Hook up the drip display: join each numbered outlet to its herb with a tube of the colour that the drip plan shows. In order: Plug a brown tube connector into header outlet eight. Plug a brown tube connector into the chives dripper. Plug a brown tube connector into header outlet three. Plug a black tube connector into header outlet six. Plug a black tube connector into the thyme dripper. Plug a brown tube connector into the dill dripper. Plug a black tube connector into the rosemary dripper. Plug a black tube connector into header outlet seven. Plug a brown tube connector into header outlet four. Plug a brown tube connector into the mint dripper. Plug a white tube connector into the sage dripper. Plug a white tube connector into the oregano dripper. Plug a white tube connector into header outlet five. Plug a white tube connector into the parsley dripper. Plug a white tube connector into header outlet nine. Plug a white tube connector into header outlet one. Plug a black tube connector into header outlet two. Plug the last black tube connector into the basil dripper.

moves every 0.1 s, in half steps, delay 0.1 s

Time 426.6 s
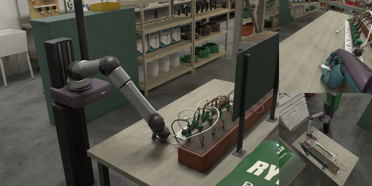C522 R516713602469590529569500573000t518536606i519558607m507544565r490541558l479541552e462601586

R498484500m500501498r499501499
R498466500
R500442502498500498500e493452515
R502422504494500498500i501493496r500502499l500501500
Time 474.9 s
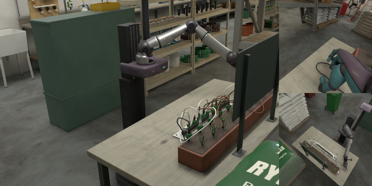C522 R690689748518591538590500456033t516514610i516580610m506544574r490540566l478540559e587591761

R500530500500548500500
R500542498498536498500
R504550498498522498500
R502542498
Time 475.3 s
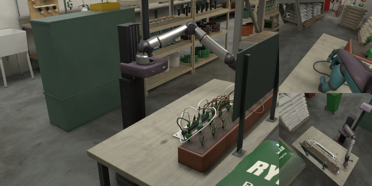C522 R691695748527591532576500435033t516514610i516580610m506544574r490540566l478540559e588595774

hold
R498508500
hold
hold
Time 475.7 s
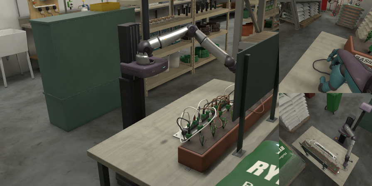C522 R692699748528591531574500433033t516514610i516580610m506544574r490540566l478540559e589600775

hold
R498516502
R502534504
R502548504
R504550504
